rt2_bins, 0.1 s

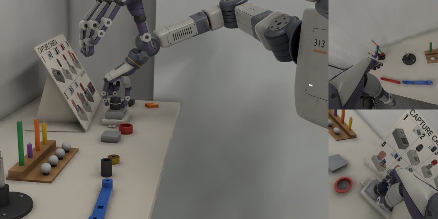R 405 -648 74, -1 0 -100, 94 -34 -1, 28, tips 15 17 124, 15 77 126, 6 43 74, -9 40 66, -21 39 59. L 624 -37 346, 0 0 -100, -100 0 0, 96, tips 15 12 123, 21 -106 124, 4 -106 125, -13 -107 122, -28 -104 102. Camera 889 675 447, -43 -86 -27, -90 44 4

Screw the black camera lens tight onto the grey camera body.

0 128 128 128 128 128 150 180 128 128 128 128 128 128 128 128 128 128 128 128 128 128 128 128 128 128 128 128 128 0 128 128 128 128 128 128 128 128 128 128 128 128 128 128 128
